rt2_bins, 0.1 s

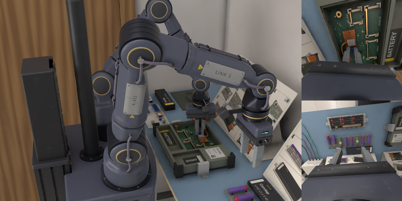R 376 -342 242, 0 0 -100, 0 100 0, 60. L 414 121 42, -1 0 -100, -97 26 1, 11. Base. Camera -84 -1099 845, 21 87 -45, 97 -25 -3

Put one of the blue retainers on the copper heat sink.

0 128 128 128 128 128 128 116 128 128 128 128 128 128 195 128 128 128
